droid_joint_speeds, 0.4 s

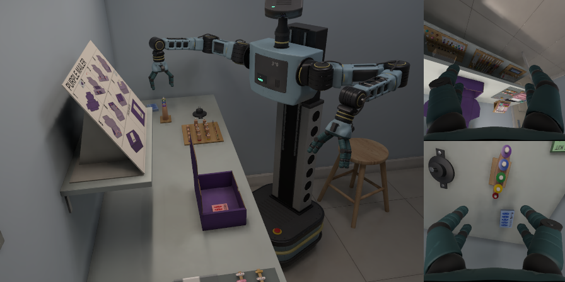R joints 106 100 -97 93 88 -99 11, 343 -575 933, -1 2 -100, 95 -31 -1, 86, tips 19 -51 131, 19 51 131, -19 51 131, -19 -51 131. L joints 85 137 -85 140 92 -63 -87, 290 456 931, 44 0 -90, 0 100 0, 112, tips 18 66 131, 19 -66 131, -19 -66 131, -19 66 131. Torso joints 630. Base. Camera 1266 1072 1620, -53 -70 -49, -78 62 -4

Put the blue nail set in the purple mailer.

[-0.35, -0.39, -0.30, -1.02, 0.26, 0.61, -0.64, 0.22, 0.000, 0.000, 0.000, 0.000, 0.000, 0.000, 0.000, 0.000, 0.000, 0.000, 0.000, 0.000, 0.00, 0.00, 0.00, 0.00, 0.00, 0.00, 0.00, 0.00, 0.000, 0.000, 0.000, 0.000, 0.000, 0.000, 0.000, 0.000, 0.000, 0.000, 0.000, 0.000, 0.000, 0.000, 0.000, 0.000]
